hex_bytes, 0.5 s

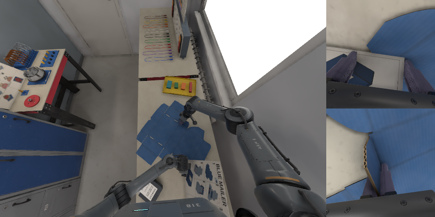R 157 907 251, -18 96 -22, -65 -28 -71, 6. L 161 892 -83, 26 95 -16, 14 12 98, 94. Base. Head -4 67. Camera 925, 0 92 39, 100 0 0

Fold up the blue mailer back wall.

7FD8057F4800800800FFE7F776882782B7E17E4013800800800800800
